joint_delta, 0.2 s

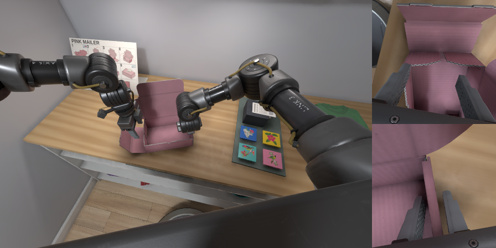R joints 84 8 -116 96 -69 -42 -4, 567 -107 32, 55 -10 -83, 3 -99 13, 26. L joints 98 20 -109 102 -68 2 70, 515 127 132, 4 -7 -100, 98 -20 6, 65. Torso joints 758. Head -10 53. Camera 122 -15 646, 59 -10 -80, -17 -98 0

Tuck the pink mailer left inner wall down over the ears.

R488495487486510472504500 L530605488640557365296493
